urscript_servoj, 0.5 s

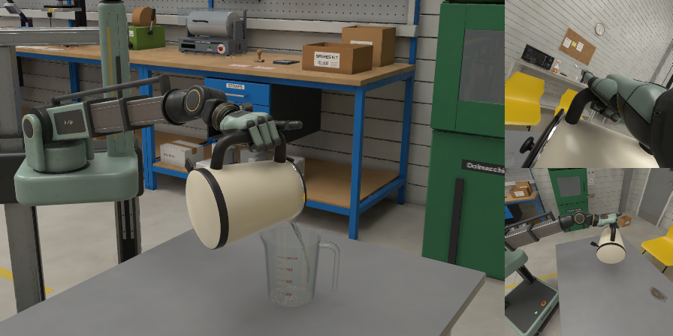R joints -35 103 133 133 -17 -27 27, 762 495 327, 52 38 -76, 75 23 62, 0, tips 65 95 79, 22 35 63, 5 36 55, -12 37 57. Torso joints 485. Camera 1891 243 662, -94 17 -29, 18 98 0
servoj([-0.6178, 1.7934, 0.133, 0.133, -0.3019, -0.4781, 0.4732])
rq_move(255)
set_thumb([0.065, 0.095, 0.079])
set_index([0.022, 0.035, 0.063])
set_middle([0.005, 0.036, 0.055])
set_ring([-0.012, 0.037, 0.057])
set_torso([0.485])

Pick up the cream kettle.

servoj([-0.6678, 1.8133, 0.140, 0.140, -0.4308, -0.5594, 0.4374])
rq_move(254)
set_thumb([0.064, 0.095, 0.079])
set_index([0.022, 0.036, 0.062])
set_middle([0.006, 0.040, 0.054])
set_ring([-0.013, 0.040, 0.053])
